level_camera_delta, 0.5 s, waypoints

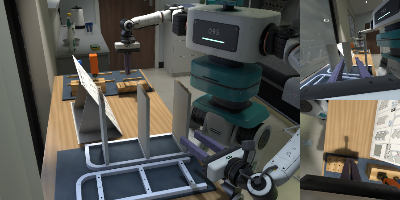R -123 535 1481, -1 100 -4, -96 -2 -27, 4. L 127 477 729, -54 0 84, 84 -1 54, 45. Base. Camera 675, 0 43 90, 100 0 0

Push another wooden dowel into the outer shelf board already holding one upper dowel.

R490394335487485498496 L500500500 B500500500
